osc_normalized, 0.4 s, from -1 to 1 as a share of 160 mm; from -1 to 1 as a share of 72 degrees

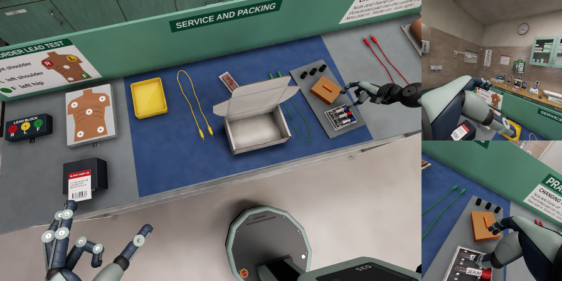R 595 -315 85, -1 35 -94, 98 -20 -9, 56, tips 12 6 104, 20 74 105, 5 76 105, -8 34 56. L 362 401 497, 83 -36 -42, -50 -82 -29, 81, tips 13 11 103, 20 -89 104, 5 -89 105, -8 -33 56. Base. Camera 350 261 779, 29 -5 -95, -24 -97 -2

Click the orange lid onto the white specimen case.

[0.253, 0.067, -0.023, -0.142, 0.059, -0.318, 0.21, 0.000, 0.042, 0.000, 0.000, -0.056, 0.000, 0.000, -0.066, 0.000, 0.000, 0.000, 0.000, 0.000, 0.003, -0.001, 0.000, 0.000, 0.000, -1.00, 0.000, 0.000, 0.000, 0.000, 0.000, 0.000, 0.000, 0.000, 0.000, 0.000, 0.000, 0.000, 0.000, 0.000, 0.000]
